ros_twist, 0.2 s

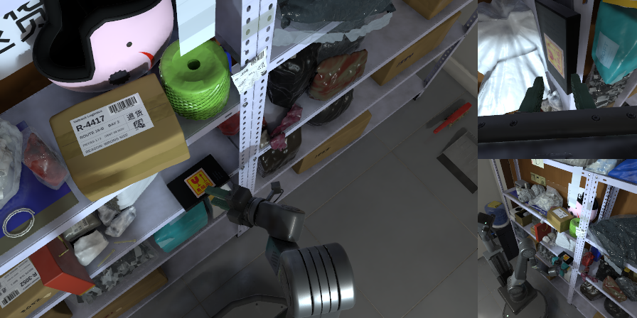R 153 464 979, -38 82 -43, 1 -47 -88, 38. Camera -12 155 2102, 23 29 -93, 79 -62 1

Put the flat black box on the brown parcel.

twist: {linear: {x: 0.011, y: -0.007, z: -0.046}, angular: {x: 0.57, y: 0.05, z: 0.12}}
gripper: {position: 0.038}
